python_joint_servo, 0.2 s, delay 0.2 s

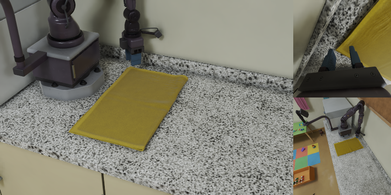R joints -44 38 0 140 -6 2 2, 177 172 52, 0 0 -100, 74 -67 0, 40. Camera 736 -1014 750, -33 76 -56, 92 39 -1
arm.servo_j([-0.767, 0.671, 0.005, 2.435, -0.097, 0.031, 0.030])
arm.gripper.move(0.040)

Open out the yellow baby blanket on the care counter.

arm.servo_j([-0.772, 0.694, 0.005, 2.434, -0.182, 0.010, -0.057])
